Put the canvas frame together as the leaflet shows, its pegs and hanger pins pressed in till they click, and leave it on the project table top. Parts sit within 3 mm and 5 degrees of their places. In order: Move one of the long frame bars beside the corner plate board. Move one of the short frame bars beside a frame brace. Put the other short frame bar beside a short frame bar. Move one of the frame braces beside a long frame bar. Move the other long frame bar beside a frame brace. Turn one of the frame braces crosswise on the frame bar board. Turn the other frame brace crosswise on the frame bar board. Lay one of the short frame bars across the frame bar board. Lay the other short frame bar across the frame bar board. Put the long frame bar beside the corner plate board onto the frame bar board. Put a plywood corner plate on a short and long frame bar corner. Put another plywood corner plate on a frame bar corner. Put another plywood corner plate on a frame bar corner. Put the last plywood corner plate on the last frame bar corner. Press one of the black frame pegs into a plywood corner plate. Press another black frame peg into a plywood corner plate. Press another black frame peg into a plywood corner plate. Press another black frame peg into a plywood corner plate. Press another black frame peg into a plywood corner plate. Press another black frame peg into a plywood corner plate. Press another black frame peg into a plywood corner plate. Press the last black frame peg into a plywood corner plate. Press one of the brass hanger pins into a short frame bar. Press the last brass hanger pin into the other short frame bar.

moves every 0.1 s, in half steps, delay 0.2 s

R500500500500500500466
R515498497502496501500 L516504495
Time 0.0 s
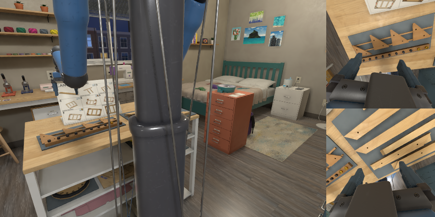C518 R467573543500600500596500528094e508521475 L360559495500600500596500528094e405525435

R538494494503492502500 L539512488
R568490490506488501500 L573520477
R597486486510482503500 L602526465
R615484482510476506500 L617528451
R621484481510476506500 L618526437
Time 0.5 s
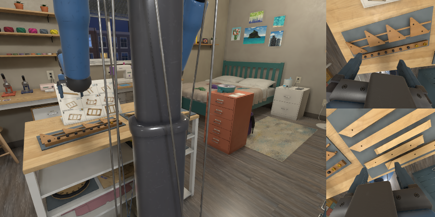C518 R475572542499600503594500533071e513524470 L368562493500600500596500528094e411528430

R618486481510476503500 L608522425
R611486482510476503500 L597518412
R591488485509482505500 L585512401
R563492490505488503500 L578508393
R535496494502492501500 L575506391
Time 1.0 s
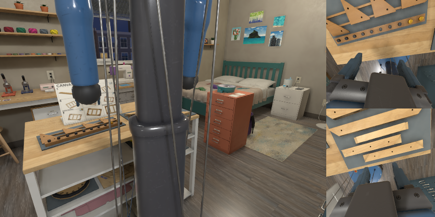C518 R510568536491599513583500555060e528532455 L401569471499600500596500528094e429534404

R514498499 L573506394
L561504412
L542502437
L524502465
L509502489
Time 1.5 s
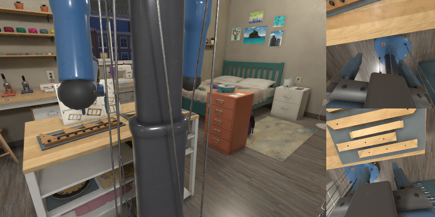C518 R517567535489598514580501559060e531532451 L419570444500600500596500528094e438528370

hold
hold
hold
R501504498 L501504498
R501516498e501518498 L501516498e501516498
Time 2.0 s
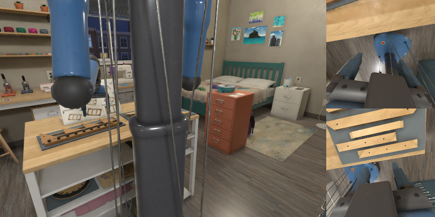C518 R517567536489599514581500559060e531532451 L421570441500600500596500528094e438525364

R500532500e500536500 L500532500e500534500
R500544500e499544497 L500544500e501542498
R499550502e500542496 L499548502e501540498
R500548500e499540497 L500546500e501540498
R500540500e499540497 L500542500e501540498
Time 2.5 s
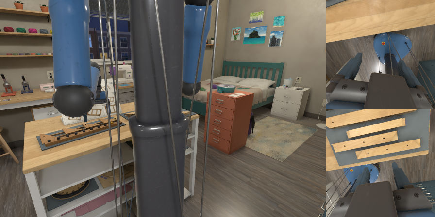C518 R517575535489598514581500559060e531538451 L421578441500600500596500528094e438531364

R500536500e500540500 L500538500e500540500
R500536500e500540500 L500536500e500540500
R500536500e500540500 L500534500e500540500
R500528500e499540502 L500526500e500540500
Re499524502 L500512500e500526500
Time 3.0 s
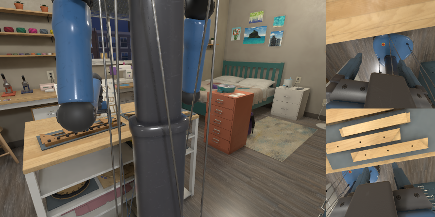C518 R517587535489598514581500559060e531550451 L421590441500600500596500528094e438542364

hold
hold
hold
hold
hold
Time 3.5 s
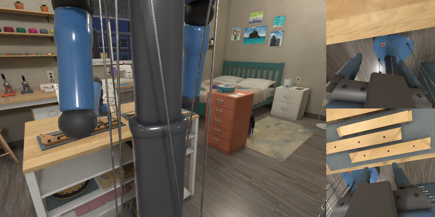C518 R517589535489598514581500559060e531555451 L421592441500600500596500528094e438547364

B500499505
B500497514
B500494525
B501491534
B501489544
B501487552
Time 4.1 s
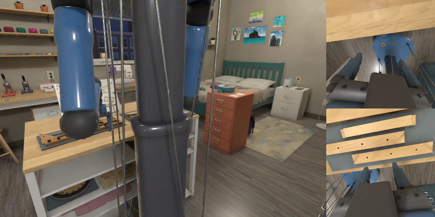C518 R513589536489598513579500562060e530555453 L420592440500600500595500531094e440547363

B501486560
B502484566
B502483572
B502482575
L500500500 B502482577
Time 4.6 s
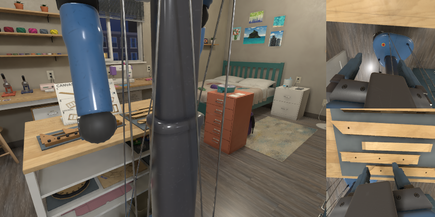C518 R490589542486598511563500577060e524555464 L420592427500600500586500551094e456547357

B502482578
B502482577
B501482575
B501483571
B501484566
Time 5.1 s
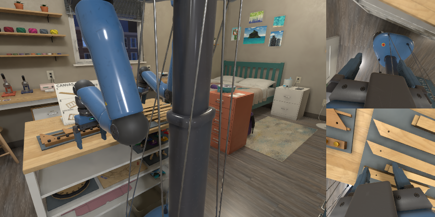C518 R457589541484599506538500593060e512555477 L424592411500600500567500574094e479547354

B502486560
B501488552
B501490543
B500492534
B500494524
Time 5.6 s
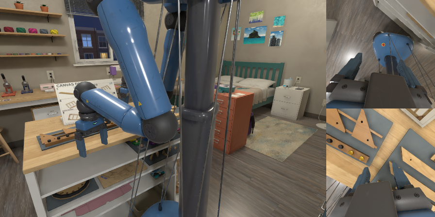C518 R431589533483599502514500599060e500555485 L431592399500600500547500588094e497547357

R501500498 B500497514
hold
hold
hold
hold
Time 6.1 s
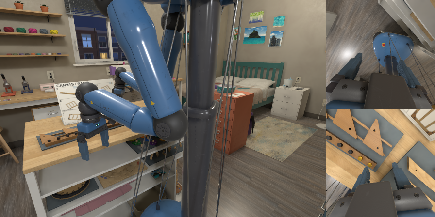C518 R423589529483599501506500600060e496555486 L434592395500600500540500592094e503547359

hold
R518502521501492498496
R537504544500484496500
R558508569499474493500
R576512589500466491500
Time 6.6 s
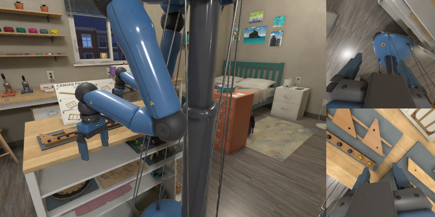C518 R423589530483599501505500600060e496555487 L433592395500600500540500592094e503547359

R586512601502462492500
R586512603503462490500
R586512603504462489500
R586512603506462490500
R585510602505462491500
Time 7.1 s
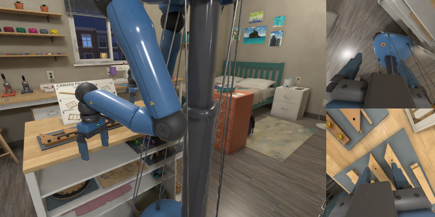C518 R444593555491600497473501596056e497554495 L433592395500600500540500592094e503547359

R581510596505464491500
R564508575506472494500
R541504550505482496500
R520502525504490497500
hold
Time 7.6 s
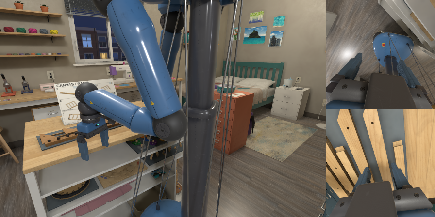C518 R466596580499600498443501582056e498550508 L433592395500600500540500592094e503547359

hold
R498498499
hold
hold
R508516507
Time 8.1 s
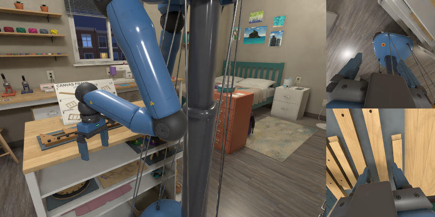C518 R469596583500600500439500580056e498549510 L433592395500600500540500592094e503547359

R515534511
R522550514501502498500
R524560518
R519556515
R512546507
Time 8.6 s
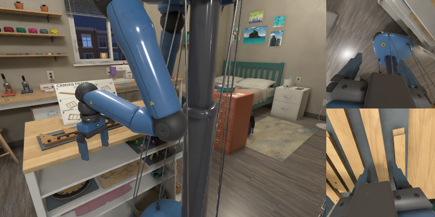C518 R472605586501600500440500580056e499549510 L433592395500600500540500592094e503547359

R505536503
R500528500
R500514500
hold
hold
